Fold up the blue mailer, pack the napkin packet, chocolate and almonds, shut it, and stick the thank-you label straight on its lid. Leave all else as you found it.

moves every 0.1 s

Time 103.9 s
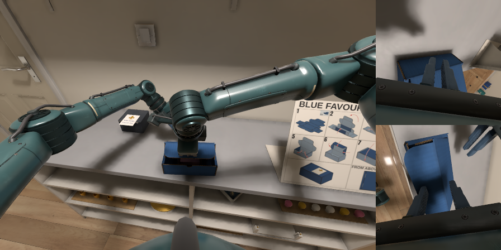C539 R501583330501588547502453588044e572518307 L492598366560579487579439499013e422551308

L536537486
L519523485
R500504501 L506509488500499500500
R500512502 L500502491
R500519504 L500501494
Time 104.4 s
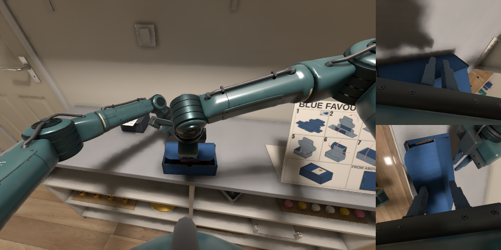C539 R501586331501588547502453588044e572519307 L502609359561578486579438499013e424556307

R500519508
R500516511 L500500500
R500513513502500500500
R500510514503500500500
R500506514504500500500
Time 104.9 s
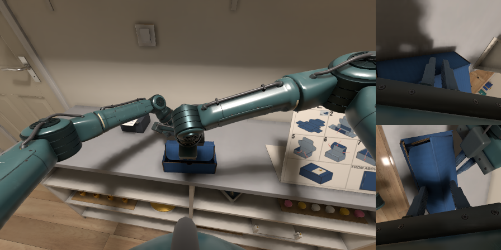C539 R501593336502588548502452588045e571524309 L502609359561578487579438499013e424556307

R500506510506500500500
R500509505507500500500
R500513501506500500500
R501515499501500501500
R501515498492500500497
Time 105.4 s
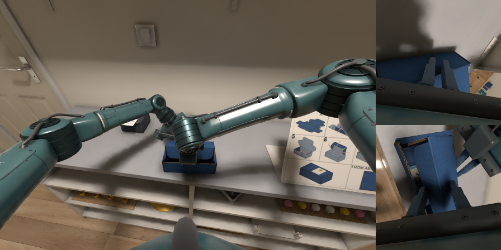C539 R501599337501585553502447585045e570527310 L502609359561578487579438499013e424556307

R501512499480500500508
R500509497473500500500e505505500 L499499502
R500509493473500501500 L496495507
R500509491476500501513 L487484512
R500510492479500501500 L473467515
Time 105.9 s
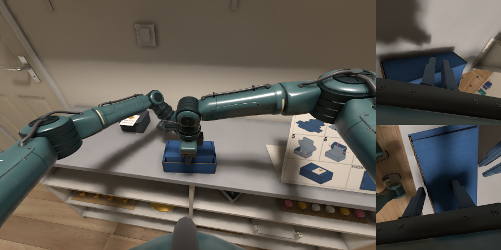C539 R501602334500599514503486599058e572531310 L499604362561578487579438499013e424555308

R500509497483500500500 L464461514505503504500
R500509498488500500500 L466467510515509511500e482468499
R500508499492500500500 L472478507524515518500
L476486506532520524500
R503494504 L477490505536522527509
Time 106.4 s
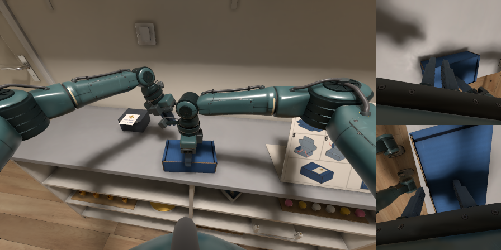C539 R501604334500600499503501600058e570535311 L483590367535593510587472460013e415539306

R508477514501500500500e505485498 L478493504537523527500
R516464527502500500460 L478493504538523528500
R524465535501500500460 L479493503538523528500
R524477532500500500460 L479494503537523528500
R514489518500500500460 L478494504537523528500
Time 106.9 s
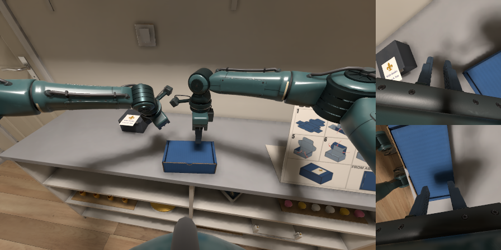C539 R510592346500600500503500600038e574530309 L472588368506580560562544435022e405528300

R504497505500500500463 L479494504537523527500
L480494503536523526500
L479495504534521523500e476514486
L470495505528520518500e467517476
L459496506521518513500e458522464
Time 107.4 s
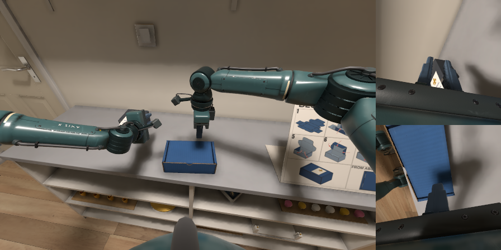C539 R511591348500600500503500600000e574530309 L457585371514530594506595469022e392533292

L446499508512515507500
L438500510505513502500
L435500510502512500500
L442502508502510500500
L466503504501506500500
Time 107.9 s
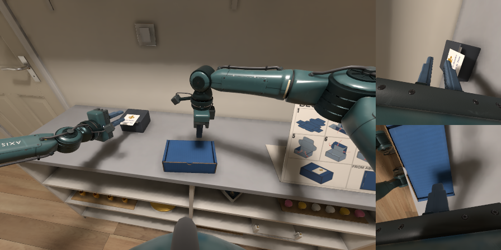C539 R511590348500600500503500600000e575530309 L426585376532522592497597478022e373542268

L489502501
hold
hold
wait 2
L501499501
L501499500
